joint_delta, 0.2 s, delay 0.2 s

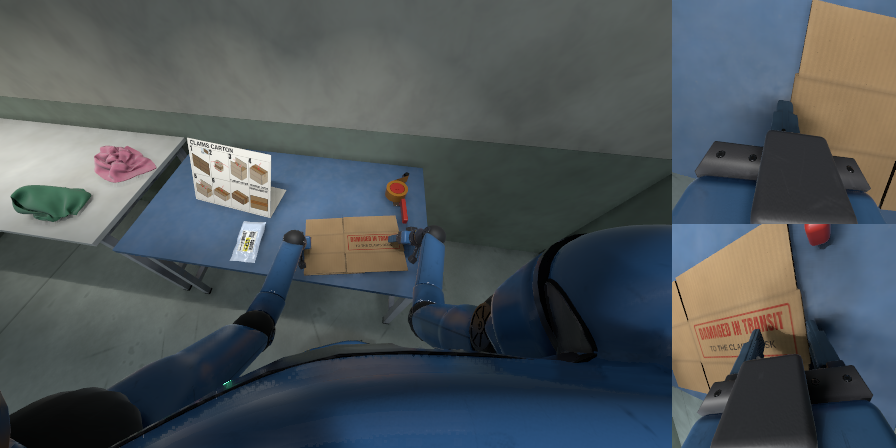R joints 33 9 75 28 -69 -25, 527 -384 31, 46 22 -86, -17 -93 -33, 62. L joints -22 19 61 -7 -56 15, 599 34 17, 41 -6 -91, -17 -99 -1, 0. Torso joints 742. Base. Head -12 56. Camera 103 -15 895, 54 -12 -83, -21 -98 0

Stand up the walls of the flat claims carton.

R529509484524461419498 L454418615465455610500 B500500500
